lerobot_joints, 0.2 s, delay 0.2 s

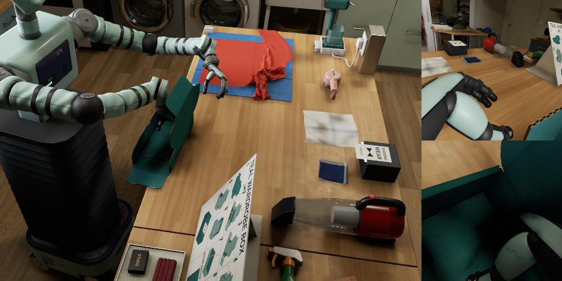R joints 94 20 -89 77 102 -79 86, 482 65 926, -36 -10 -93, 89 26 -37, 57, tips 12 3 105, 18 72 105, 3 74 105. L joints 44 46 -15 80 108 -70 44, 601 210 1034, -8 -79 -61, -99 11 0, 41, tips 13 -12 105, 18 -66 105, 3 -66 105. Torso joints 277. Base. Camera 1009 -1021 1966, -23 71 -67, 94 33 2
{"right_j1.pos": 94.2, "right_j2.pos": 20.4, "right_j3.pos": -88.9, "right_j4.pos": 77.3, "right_j5.pos": 101.7, "right_j6.pos": -78.6, "right_j7.pos": 86.2, "right_grip.pos": 71, "right_thumb_x.pos": 12.4, "right_thumb_y.pos": 2.8, "right_thumb_z.pos": 104.7, "right_index_x.pos": 17.9, "right_index_y.pos": 72.0, "right_index_z.pos": 105.1, "right_middle_x.pos": 3.2, "right_middle_y.pos": 73.6, "right_middle_z.pos": 104.8, "left_j1.pos": 44.4, "left_j2.pos": 45.9, "left_j3.pos": -14.8, "left_j4.pos": 80.0, "left_j5.pos": 107.9, "left_j6.pos": -70.0, "left_j7.pos": 44.3, "left_grip.pos": 51, "left_thumb_x.pos": 12.6, "left_thumb_y.pos": -12.3, "left_thumb_z.pos": 104.5, "left_index_x.pos": 17.8, "left_index_y.pos": -66.2, "left_index_z.pos": 105.0, "left_middle_x.pos": 3.3, "left_middle_y.pos": -66.3, "left_middle_z.pos": 105.1, "t1.pos": 277.2, "forward.pos": 0.0, "left.pos": 0.0, "turn_left.pos": 0.0}

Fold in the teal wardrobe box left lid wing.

{"right_j1.pos": 93.7, "right_j2.pos": 19.6, "right_j3.pos": -89.1, "right_j4.pos": 76.1, "right_j5.pos": 103.6, "right_j6.pos": -79.6, "right_j7.pos": 85.0, "right_grip.pos": 72, "right_thumb_x.pos": 12.5, "right_thumb_y.pos": 3.0, "right_thumb_z.pos": 104.7, "right_index_x.pos": 17.9, "right_index_y.pos": 71.0, "right_index_z.pos": 106.2, "right_middle_x.pos": 3.2, "right_middle_y.pos": 77.4, "right_middle_z.pos": 105.4, "left_j1.pos": 39.7, "left_j2.pos": 47.4, "left_j3.pos": -13.8, "left_j4.pos": 89.5, "left_j5.pos": 104.8, "left_j6.pos": -68.6, "left_j7.pos": 50.0, "left_grip.pos": 52, "left_thumb_x.pos": 12.6, "left_thumb_y.pos": -12.0, "left_thumb_z.pos": 104.5, "left_index_x.pos": 17.8, "left_index_y.pos": -66.4, "left_index_z.pos": 105.0, "left_middle_x.pos": 3.3, "left_middle_y.pos": -65.9, "left_middle_z.pos": 105.0, "t1.pos": 275.8, "forward.pos": 0.0, "left.pos": 0.1, "turn_left.pos": 0.0}
